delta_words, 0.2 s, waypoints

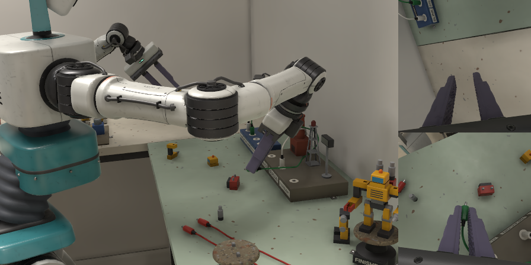R 106 454 1103, -41 87 27, 49 -4 87, 12. L -109 393 1641, 61 77 17, -78 63 -5, 31. Base. Camera 1348, -2 31 95, 100 5 0

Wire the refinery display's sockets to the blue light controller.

R right 3 up 32 away 16 tipnear 4 ccw 1 tipright 11 close 12 L right 0 tipaway 0 B500500500
